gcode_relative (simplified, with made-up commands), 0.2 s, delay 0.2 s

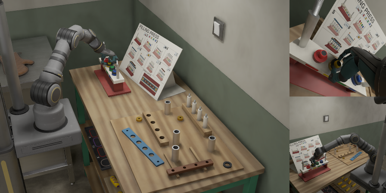R 460 414 101, 0 3 -100, 98 -18 -1, 19, tips 15 17 91, 15 59 92, 5 38 53. Base. Camera -32 -1399 1085, 30 79 -54, 93 -36 0

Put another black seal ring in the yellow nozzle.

G91 G1 X0.0 Y0.0 Z0.0 A0.0 B0.0 C0.0 S19.8
M100 (thumb) 0.0 -9.0 2.5
M100 (index) -0.6 8.5 3.0
